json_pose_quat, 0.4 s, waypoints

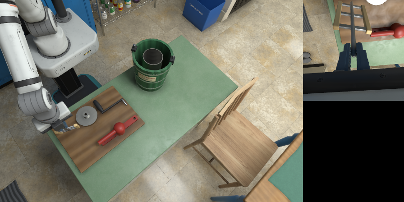R 500 -211 297, 1 0 -100, 9 100 0, 9. Base. Camera 863 -170 1054, -25 34 -91, 70 71 7
{"arm": {"position": [0.500, -0.211, 0.297], "rotation": [0.005, 0.047, 0.999, -0.001], "gripper": 0.009}, "base": [0.000, 0.000, 0.000]}

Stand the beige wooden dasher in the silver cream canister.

{"arm": {"position": [0.493, -0.126, 0.360], "rotation": [0.013, 0.047, 0.999, -0.001], "gripper": 0.005}}
